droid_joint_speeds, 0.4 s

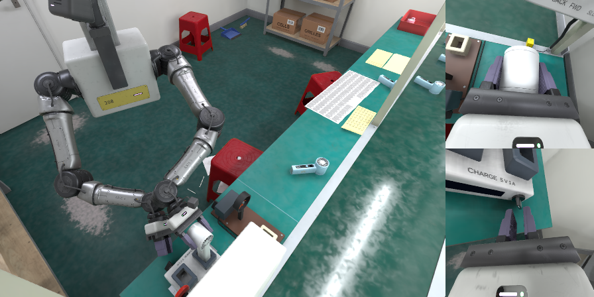R joints 51 11 -66 75 -10 -67 22, 698 -51 49, 88 -13 -45, 27 -65 71, 16. L joints 76 9 -84 65 11 -77 -90, 760 67 182, 85 32 -43, 38 -92 7, 56. Torso joints 253. Base. Camera 1056 5 932, -59 28 -75, 44 90 -1

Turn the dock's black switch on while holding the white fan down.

[0.08, -0.11, -0.02, -0.41, 0.00, 0.28, 0.05, 0.83, 0.01, -0.12, -0.01, -0.25, 0.09, 0.07, -0.14, 0.50, 0.000, 0.000, 0.000, 0.000]
